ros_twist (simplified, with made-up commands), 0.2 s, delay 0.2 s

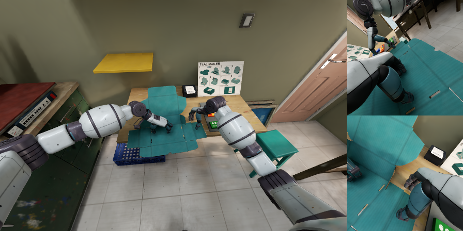R 699 -196 831, -20 16 -97, 96 22 -16, 81, tips 21 8 153, 30 109 155, 6 109 154. L 647 46 824, 8 0 -100, 0 100 0, 74, tips 22 -11 154, 30 -106 154, 6 -106 154. Base. Head -4 47. Camera 166 -6 1490, 68 -5 -73, -7 -100 0

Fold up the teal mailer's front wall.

right_twist: {linear: {x: -0.042, y: -0.006, z: 0.003}, angular: {x: 0.00, y: 0.01, z: -0.12}}
right_gripper: {position: 0.080}
right_thumb: {thumb_x: 0.000, thumb_y: 0.000, thumb_z: 0.000}
right_index: {index_x: 0.000, index_y: 0.000, index_z: 0.000}
right_middle: {middle_x: -0.003, middle_y: -0.005, middle_z: 0.001}
left_twist: {linear: {x: 0.000, y: -0.001, z: 0.010}, angular: {x: 0.00, y: 0.01, z: -0.11}}
left_gripper: {position: 0.075}
left_thumb: {thumb_x: 0.002, thumb_y: -0.016, thumb_z: -0.006}
left_index: {index_x: -0.002, index_y: 0.023, index_z: 0.000}
left_middle: {middle_x: 0.000, middle_y: 0.005, middle_z: 0.001}
cmd_vel: {linear: {x: 0.000, y: 0.000}, angular: {z: 0.00}}
head: {pan: 0.00, tilt: 0.00}
